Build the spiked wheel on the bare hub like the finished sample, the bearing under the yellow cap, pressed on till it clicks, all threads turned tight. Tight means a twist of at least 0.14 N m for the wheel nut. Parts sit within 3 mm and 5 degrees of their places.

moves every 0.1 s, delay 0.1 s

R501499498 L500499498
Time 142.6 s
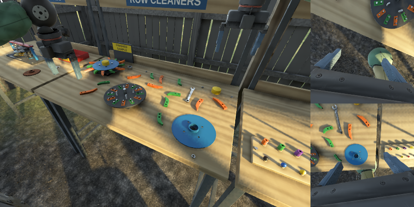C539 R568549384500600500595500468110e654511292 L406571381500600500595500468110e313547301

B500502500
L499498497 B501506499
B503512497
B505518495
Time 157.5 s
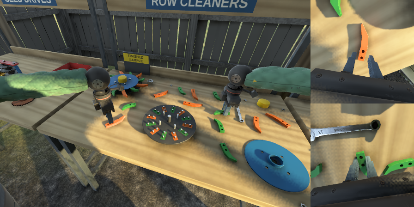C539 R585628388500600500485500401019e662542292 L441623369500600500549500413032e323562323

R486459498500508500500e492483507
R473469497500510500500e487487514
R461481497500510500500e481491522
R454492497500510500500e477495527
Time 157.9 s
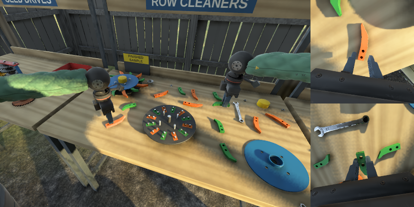C539 R579614388500600500474500404019e660534293 L441623370500600500549500413032e323562324

R449497497500510500500e474497530
R450499496500510501500e473497529 L501498499
R449499495500510501500
R449498495500510500500
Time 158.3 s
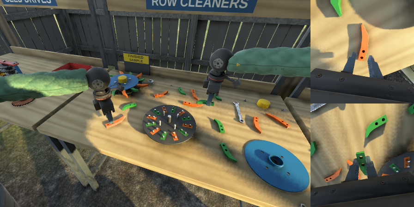C539 R558612387500600500460500409019e650531304 L441623370500600500549500413032e324562323

R449499495500510500500
R449499496501510501500
R449499496501509501500e465500528
R449498496500509500500e462498528
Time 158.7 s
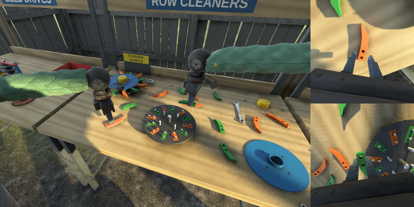C539 R538612386500600500448500415019e638530315 L441623369500600500549500413032e324562324

R450498496500510500500e461500527
R449498496500510500500e460501526
R452499496500510501500e460502524
R453501496500509501500
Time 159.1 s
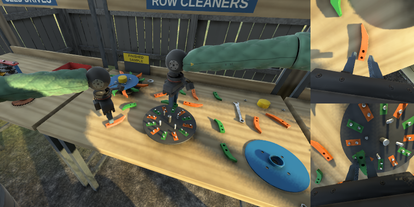C539 R513612384501600500434500425019e622527326 L441623369500600500549500413032e324562324

R463505496501508500500
R477510497501506500500
R490509498500503501500
R498504499
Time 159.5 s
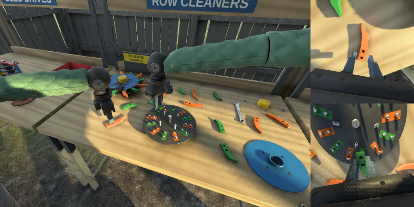C539 R497615383500600500426500433019e609528333 L442623369500600500549500413032e325562324

hold
hold
hold
R501503498 L500505498
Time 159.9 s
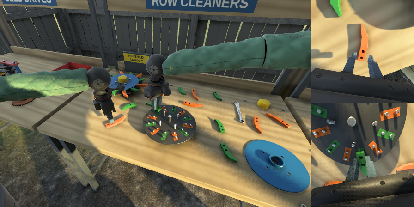C539 R496616383500600500425499434019e608529333 L442623369500600500549500413032e324562324

R502507498 L501511498
R502510498 L502514499
R501509498 L501514499
R500507498 L501511499
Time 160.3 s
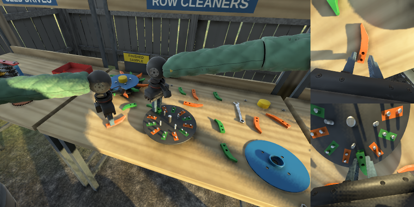C539 R497619383500600500425500434019e609531334 L442627369500600500549500413032e325564324

R500503499 L501506498
hold
L500499499
hold
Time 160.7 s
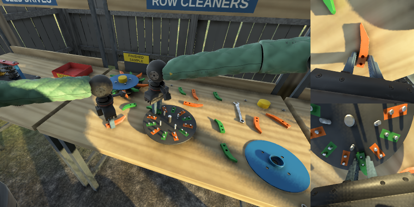C539 R496622383500600500425499434019e609532334 L442631369500600500549500413032e325564324

hold
R501499499500500500513 L501498499500500500468
hold
hold
R500498498
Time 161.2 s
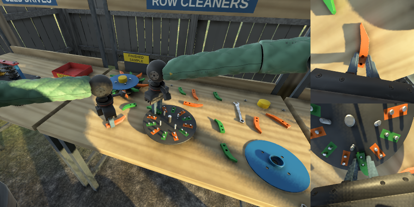C539 R497622383500600500425499433023e609532334 L442631369500600500549500413019e325564324

R500497498501501500500 L500497499
R501490498 L501490499501499500500
R505482498500502500500 L502483499501497500500
R519477494500507500500 L508477500500492501500
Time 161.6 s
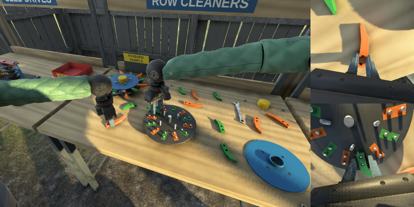C539 R497620383500600500425500434032e609531334 L442629369501600500550500413019e325564324

R535478489500512500500e526487484 L516474503499487501500
R547485487500514500500e534490479 L525476506500484500500
R551493486500515500500e537496477 L530480508500483500500
R551497486500515500500e538499475 L532485509500482500500
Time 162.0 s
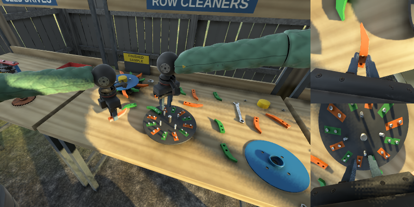C539 R510612379500600500416500446032e621525326 L448620371500600500564500423019e329564331

R551498486500515500500e537499474 L533488509500482500500e527500534
R551499485499515500500e536501472 L533491509500482500500e530500531
R552498485500515500500 L534492509501482500500
R551499485500515499500 L534496508501483500500
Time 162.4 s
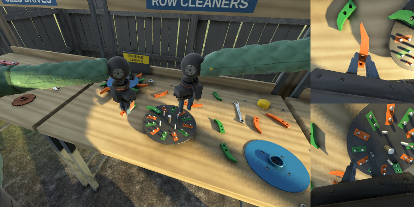C539 R532612373499600500406500467032e638523313 L462615375500600500582500443019e340563344

R552499485500515499500 L535497509500483499500
R551503486500515500500e531505468 L535498509500483499500
R550507486499515500500e530507468 L535498509500483500500
R546513486499514500500e526512472 L534498509501483500500
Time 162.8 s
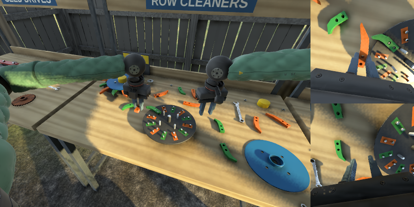C539 R551612368500600501401500487032e654523297 L475614379500600500593500464019e353565357

R541518488500514500500e522514476 L535498510501482500500
R528519492500511499500 L535499510500482500500
R514517495500507499500 L534499509500483499500
R505510497 L533500509501483499500
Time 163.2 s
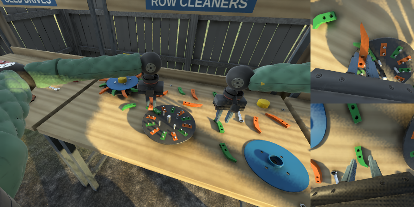C539 R570620363500600500400500509032e663528286 L491614385500600500600500493019e367566367

L530500508501484500500e534501518
L522503505500488500500
L513504502500492500500
L506502501
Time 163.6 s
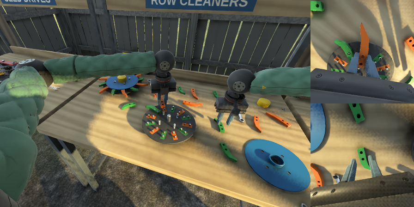C539 R571622362500600500401500512032e663529284 L504614388500600500599500516019e379565373

hold
L500499499
hold
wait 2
R500505499e498503506 L500503499500499500500
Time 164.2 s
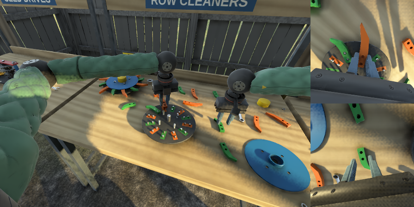C539 R571622363500600500401500512032e664529285 L505615389500600500598500519019e380566374

R500511499 L500508499
R500514499500501500500 L500510499
R500515499 L500510499
R500511499 L500506499
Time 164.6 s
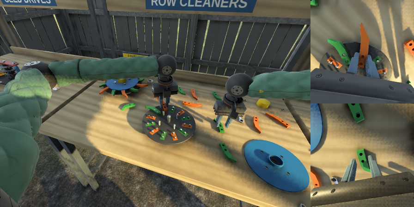C539 R571627363500600500401500512032e663531286 L505619389500600500598500520019e380568374

R500506499 L500504499
R500501499
L500499498
hold
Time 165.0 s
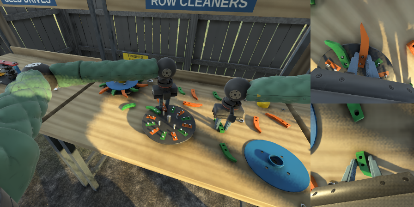C539 R571631362500600500401500513032e663533287 L505622389500600500598500520019e380569373

hold
R500499499500500500468 L500499499500499500513
hold
hold
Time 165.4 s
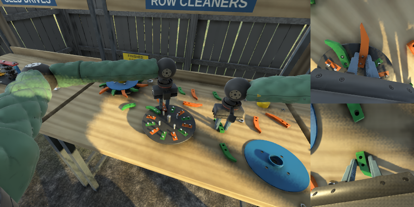C539 R571631363500600500401500513032e663533287 L505622388500600500598500521019e380569373

hold
L500498499
hold
L500497499
L500491499500501500500
